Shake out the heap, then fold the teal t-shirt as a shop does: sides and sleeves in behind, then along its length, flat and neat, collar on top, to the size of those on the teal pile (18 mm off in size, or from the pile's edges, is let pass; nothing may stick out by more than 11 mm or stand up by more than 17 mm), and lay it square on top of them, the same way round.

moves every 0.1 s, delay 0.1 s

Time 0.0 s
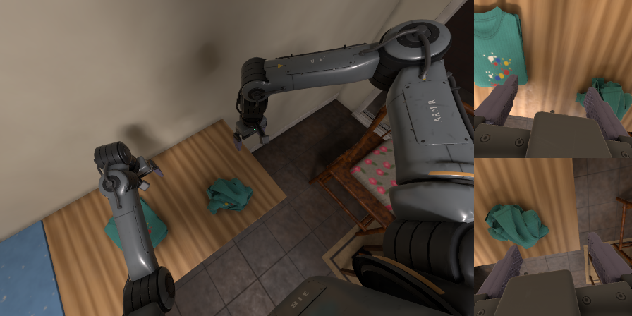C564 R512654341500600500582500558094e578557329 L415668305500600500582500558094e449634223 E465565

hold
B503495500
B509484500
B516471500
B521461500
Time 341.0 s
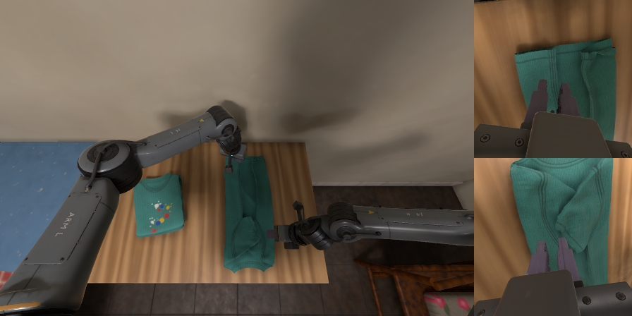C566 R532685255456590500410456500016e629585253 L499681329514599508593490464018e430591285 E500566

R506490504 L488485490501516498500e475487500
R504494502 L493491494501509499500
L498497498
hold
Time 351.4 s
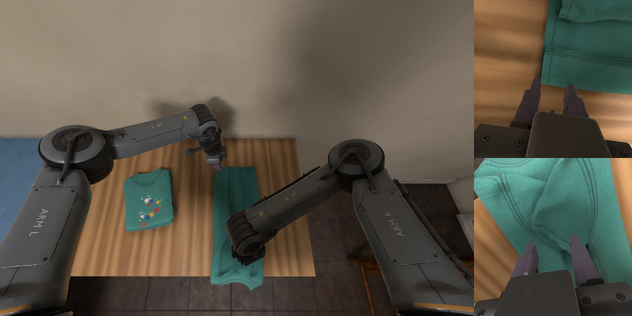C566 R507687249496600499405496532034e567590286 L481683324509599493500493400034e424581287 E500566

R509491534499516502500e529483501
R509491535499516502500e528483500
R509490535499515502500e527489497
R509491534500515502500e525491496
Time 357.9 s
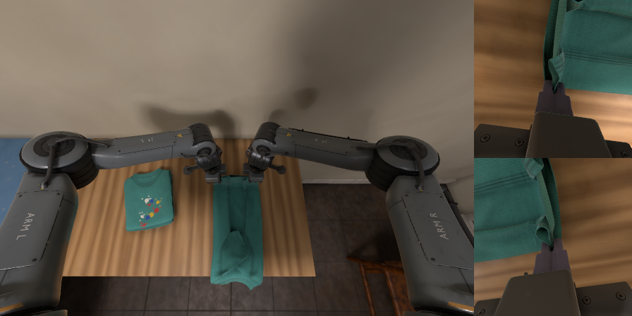C566 R515684308493600497500503600004e582586285 L481684307507600496500496400004e415582285 E500566

hold
hold
hold
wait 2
R500493493501500500500 L500493493502500500500
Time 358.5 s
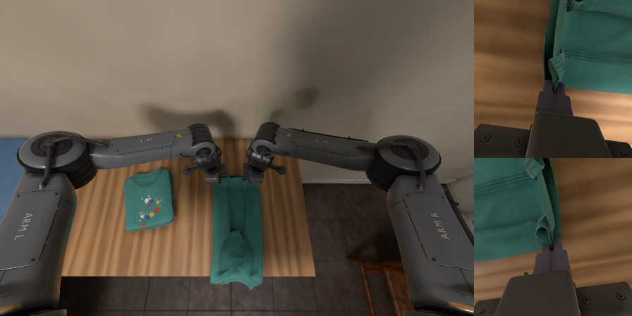C566 R515684308493600497500503600004e582586285 L481684307507600496500496400004e415582285 E500566

R501486486503500501500 L501486486503500499500
R500483483503500501500 L501483484503500499500
R500483483502500501500 L500483483502500499500
R500483484502500501500 L499483484502500499500e490489498
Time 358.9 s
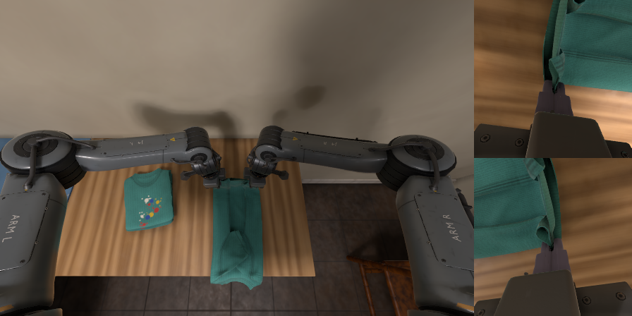C566 R515677301491600501500499600004e588584284 L481677300509600500500500400004e409579283 E500566

R501483484503500500500 L500484484503500499500
R500483484503499500500e506490500 L501484483503500500500
R500484484502499501500e504484501 L500484483502500500500
R500484484502500501500e505481501 L500483484502500499500
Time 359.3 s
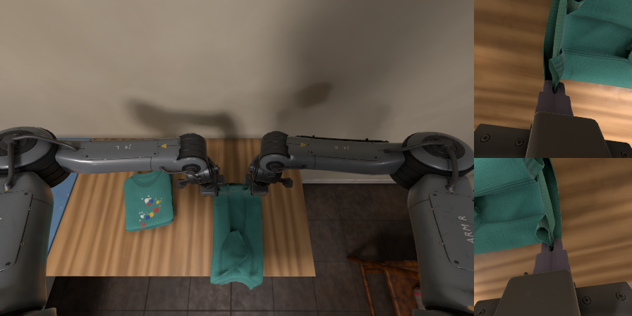C566 R515670294490599505499495600004e591579284 L481670293510599505500505400004e406575283 E500566

R500483484503500501500e503483501 L501483484503500499500
R500484482504500501500e504488500 L500484483504500499500
R501485480505500501500e501487500 L500485480505500499500
R500484481505500501500e498479502 L500485480506500499500
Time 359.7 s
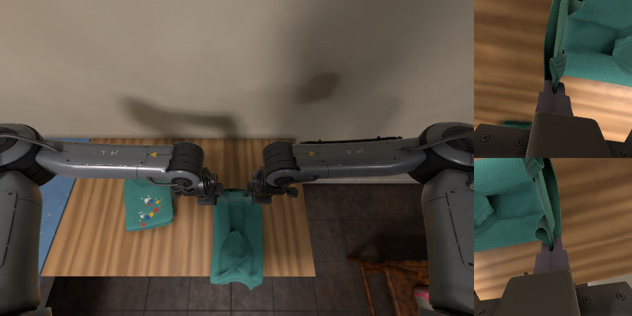C566 R516662286489599511500489599004e593572284 L481662285511599511501511401004e404572282 E500566

R500485480505500501500e495482502 L500485481506501499500e503484501
R500484480506500501500e493481503 L500484481505501499500e506478503
R499485480506499501500e489477503 L500485480505500499500e509482505
R500485480505499501500e487479504 L500485480506500499500e514480504
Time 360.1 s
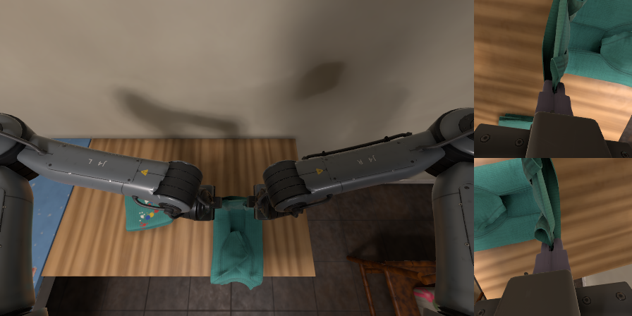C566 R516655277487597519500480598004e589562285 L481655276513597519500519402004e406564283 E500566

R500486482505500501500e485480503 L500485482505500499500e517475505
R500492489e489486502 L500491489e513483503
L500498496501500500500
R500499500 L500500500
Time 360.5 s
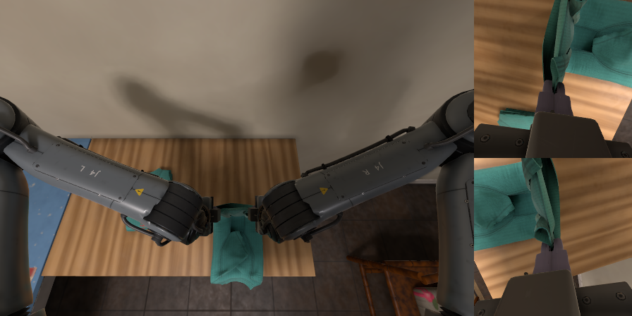C566 R516652272486596524500476597004e585557286 L481651271514596524501524403004e411557284 E500566

hold
hold
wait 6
R500500502 L500500501 B499500500
R500500503 L500500503 B497500500
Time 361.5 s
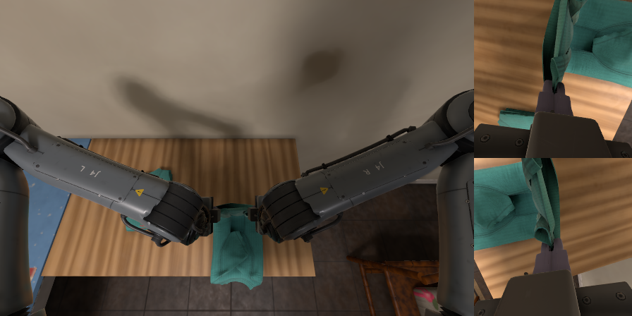C566 R516652272486596524500476597004e586557286 L481651271514596524501524403004e410557284 E500566

R500500504 L500500504 B496500500
R500500505501500500500 L500500505 B495500500
R500500507 L500500507 B494500500
R500500507 L500500507 B492500500
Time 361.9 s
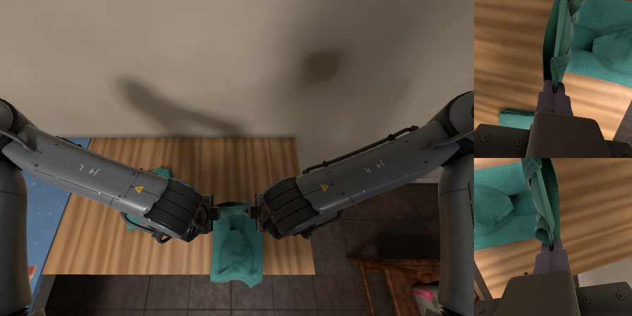C566 R516652274486596524500476597004e587557285 L481652273514596524501524403004e409558283 E500566

R500500508 L501500508 B491500500
R500500510 L501500509 B490500500
R500500511 L500500511 B490500500
R500500511 L499500512 B489500500
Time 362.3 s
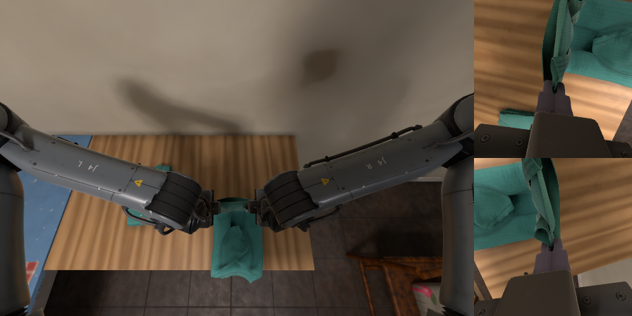C566 R516652278486596524500476597004e589557285 L481652277514596524501524403004e407558282 E500566

R500500512 L500499513 B488500500
R500500513 L500499513 B487500500
R500500514 L500500513 B486500500
R500500515 L500500514 B485500500
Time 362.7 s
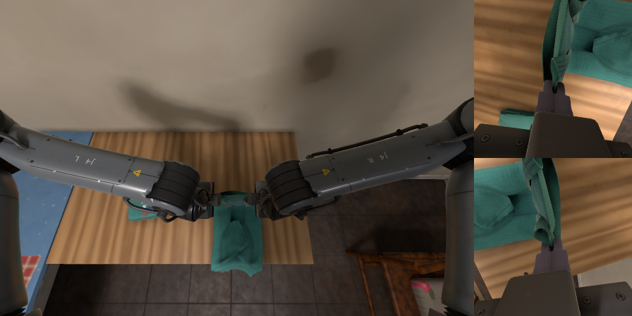C566 R516652284486596524500476597004e591558284 L481651283514596524501524403004e405558281 E500566

R500500515 L500500515 B485500500
R500500515 L500500516 B485500501
R500499516 L500500516 B485500501
R500499516e501497499 L500500516e499497499 B484500500
